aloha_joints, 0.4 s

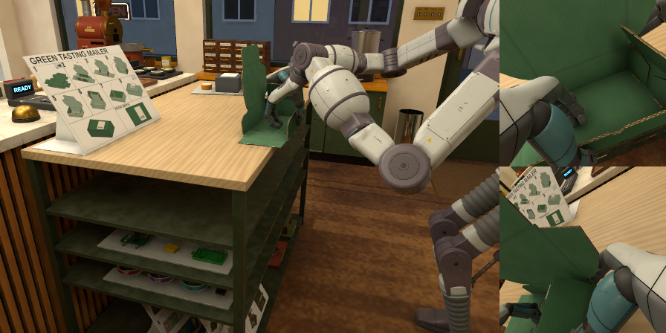R joints 75 48 -52 93 95 -47 50, 784 -108 940, -23 86 -45, 94 8 -32, 101, tips 20 -3 153, 30 117 155, 6 119 155. L joints 58 21 -28 112 31 -98 46, 699 59 889, -18 -25 -95, -98 -1 19, 47, tips 21 -21 153, 30 -87 154, 6 -91 152. Torso joints 446. Base. Camera 469 1294 1240, 26 -88 -39, -96 -29 1
[1.017, 0.371, -0.497, 1.951, 0.542, -1.716, 0.800, 0.40, 0.021, -0.021, 0.153, 0.030, -0.087, 0.154, 0.006, -0.091, 0.152, 1.305, 0.830, -0.911, 1.624, 1.660, -0.818, 0.878, 0.85, 0.020, -0.003, 0.153, 0.030, 0.117, 0.155, 0.006, 0.119, 0.155, 0.446, 0.000, 0.000, 0.000]

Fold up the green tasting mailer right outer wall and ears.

[1.012, 0.368, -0.496, 1.939, 0.548, -1.717, 0.802, 0.44, 0.022, -0.021, 0.153, 0.030, -0.090, 0.155, 0.006, -0.095, 0.155, 1.262, 0.874, -0.948, 1.781, 1.271, -0.634, 1.257, 0.83, 0.024, -0.001, 0.154, 0.030, 0.117, 0.154, 0.006, 0.117, 0.155, 0.445, 0.000, 0.000, 0.000]
